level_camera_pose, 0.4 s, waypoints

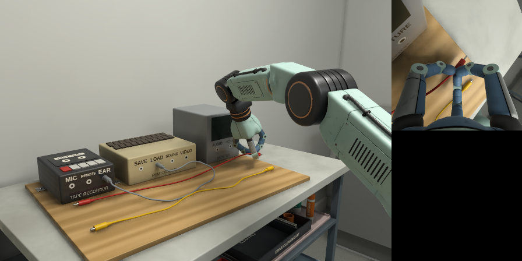R 189 331 1037, 35 89 30, 83 -14 -54, 2, tips 0 -11 132, 6 3 130, -8 6 132. Base. Camera 1256, 0 24 97, 100 0 0
R547583509535589530583486446002t500500500i500500500m500500500 B500500500

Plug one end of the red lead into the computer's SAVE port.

R541572499530588537590487458000t500502498i499500500m505495496
